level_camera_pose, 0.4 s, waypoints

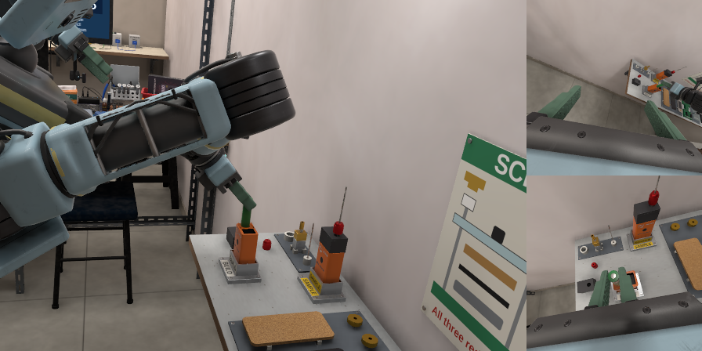R 17 401 939, 65 74 20, 29 0 -96, 16. L -358 237 1236, 76 65 2, 32 -35 -88, 110. Base. Camera 552, 4 34 94, 99 -12 0
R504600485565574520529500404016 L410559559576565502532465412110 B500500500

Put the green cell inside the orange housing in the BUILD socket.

R504601485565574520530500404000
